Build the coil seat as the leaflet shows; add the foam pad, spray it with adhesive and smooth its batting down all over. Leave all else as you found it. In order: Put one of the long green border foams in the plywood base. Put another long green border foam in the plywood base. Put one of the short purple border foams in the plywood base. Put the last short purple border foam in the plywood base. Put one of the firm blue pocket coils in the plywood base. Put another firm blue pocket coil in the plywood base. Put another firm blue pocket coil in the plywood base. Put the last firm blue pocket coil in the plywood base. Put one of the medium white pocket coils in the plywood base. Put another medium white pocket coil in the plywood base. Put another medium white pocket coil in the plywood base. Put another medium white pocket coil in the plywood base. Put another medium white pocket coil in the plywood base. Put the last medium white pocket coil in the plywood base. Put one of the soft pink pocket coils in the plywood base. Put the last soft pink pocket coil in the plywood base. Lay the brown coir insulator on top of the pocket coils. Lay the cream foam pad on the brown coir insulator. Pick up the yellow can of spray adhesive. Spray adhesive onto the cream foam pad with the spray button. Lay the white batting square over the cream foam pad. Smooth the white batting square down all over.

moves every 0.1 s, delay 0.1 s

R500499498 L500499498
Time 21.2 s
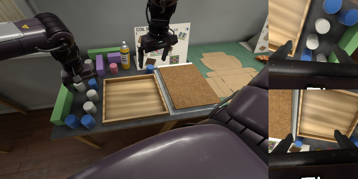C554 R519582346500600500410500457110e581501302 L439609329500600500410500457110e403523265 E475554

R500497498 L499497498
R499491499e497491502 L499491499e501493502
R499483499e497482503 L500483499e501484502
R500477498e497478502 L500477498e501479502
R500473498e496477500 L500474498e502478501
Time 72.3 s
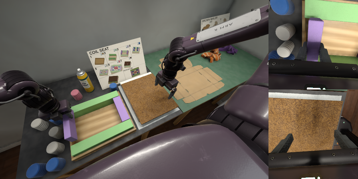C554 R542634343500600499554500416110e589515309 L410638301497600504590500543028e377542237 E475554

L501510495504500501500
L501511494501500500500
L502508494498500499500
L501508498494500498500
L499512502492500496500
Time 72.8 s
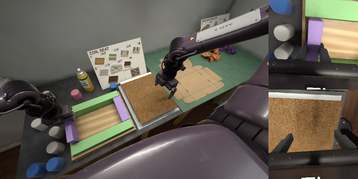C554 R542634343500600500554500416110e589515310 L411643299497600507590500543028e377544238 E475554

L498521502494500497500
L499528500
L499528499500500500500
L498523498
L496517497
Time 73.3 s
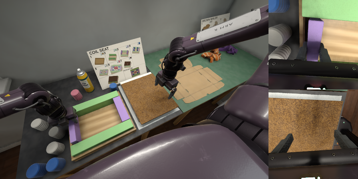C554 R542634343500600500554500416110e589515309 L410656300500600499590500543028e378551243 E475554

L496512496500500500528e501503503
L497506498
hold
hold
hold
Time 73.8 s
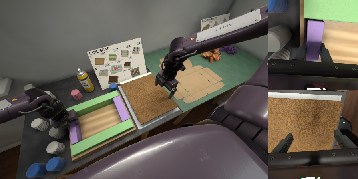C554 R542634343500600500554500416110e589515309 L409661299500600499590500543048e379552244 E475554

hold
hold
hold
L500484500
L499470505501501500517
L498472520503503500500
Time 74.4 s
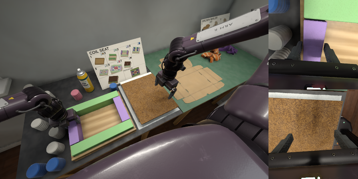C554 R542634343500600500554500416110e589515309 L409654300500600500591500542056e378549243 E475554

L497482536505505501500
L499491546506506501500
L505496550507507501500
L515499546507507502500
L524499542508508502500e521500528
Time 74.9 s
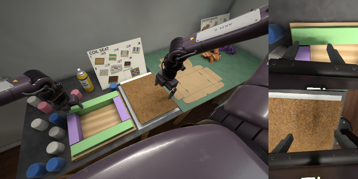C554 R542634343500600500554500416110e589515309 L411650325499599511595498531073e386548255 E475554

L531499537509508502500
L535498535509508502500
L537498534509508501500
L537499533508508501500
L536499534508508501500
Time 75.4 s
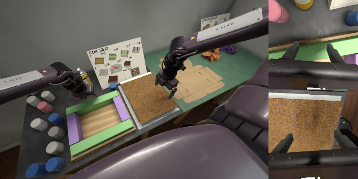C554 R542633343500600500554500416110e589515309 L430648346499596527599497515073e397549268 E475554

L536499534509508501500
L536498533509508501500
L536498533509509502500
L536498533509508502500
L534499531508507501500
